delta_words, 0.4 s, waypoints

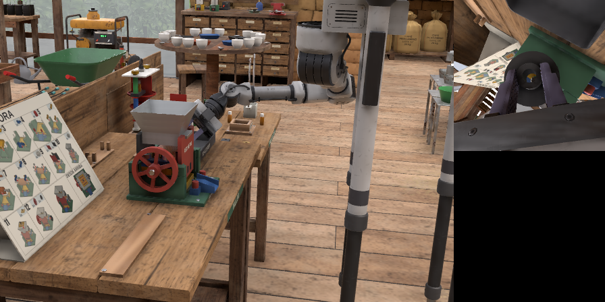R -120 503 1705, -61 47 -64, 69 71 -14, 29. Base. Camera 1399, 1 30 95, 100 -2 0

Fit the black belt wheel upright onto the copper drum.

R right 1 near 5 tipaway 0 close 29 B500500500
